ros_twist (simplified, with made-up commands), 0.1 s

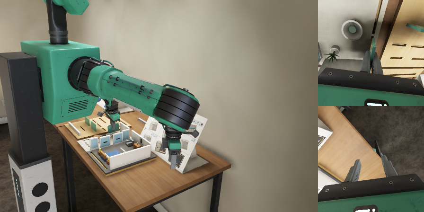R 321 -422 154, 0 0 -100, -61 -79 0, 52. L 442 211 65, 14 20 -97, 10 97 21, 5. Base. Camera -410 -1091 757, 65 68 -33, 73 -68 3

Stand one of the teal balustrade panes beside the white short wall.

right_twist: {linear: {x: 0.000, y: 0.000, z: 0.000}, angular: {x: 0.00, y: 0.00, z: 0.00}}
right_gripper: {position: 0.052}
left_twist: {linear: {x: -0.002, y: 0.002, z: -0.025}, angular: {x: 0.00, y: 0.00, z: 0.00}}
left_gripper: {position: 0.000}
cmd_vel: {linear: {x: 0.000, y: 0.000}, angular: {z: 0.00}}
